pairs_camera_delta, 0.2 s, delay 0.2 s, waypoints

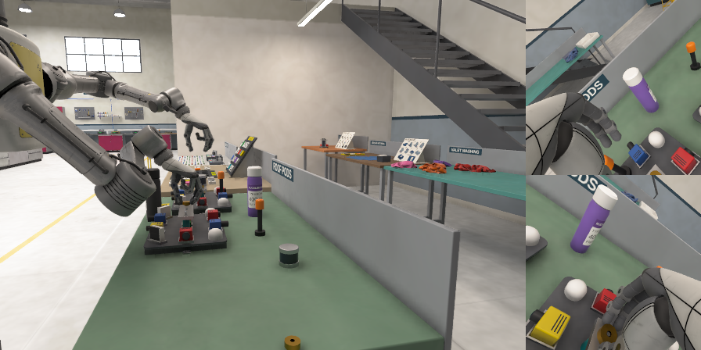R -256 84 1125, 2 99 15, 100 -3 9, 21, tips 15 30 134, 26 66 135, 7 69 135, -11 46 60. L -269 -112 1388, 0 99 15, -100 0 5, 45, tips 14 -20 134, 26 -81 136, 7 -82 136, -11 -43 71. Base. Camera 349, -1 -99 -15

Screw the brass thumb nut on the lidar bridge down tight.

R: position x=+0 y=+0 z=+0 rotation rx=-0.5 ry=-32.4 rz=-4.8 grip=+10 thumb thumb_x=+0 thumb_y=-3 thumb_z=+0 index index_x=-1 index_y=+8 index_z=+1 middle middle_x=+0 middle_y=+5 middle_z=+1 ring ring_x=+0 ring_y=-1 ring_z=+6 | L: position x=+0 y=+0 z=+1 rotation rx=-0.3 ry=+0.1 rz=+0.0 thumb thumb_x=+0 thumb_y=+2 thumb_z=+0 index index_x=+0 index_y=-1 index_z=+0 middle middle_x=+0 middle_y=+0 middle_z=-1 ring ring_x=+0 ring_y=-1 ring_z=-1 | base forward=+0 left=+0 turn_left=+0.0
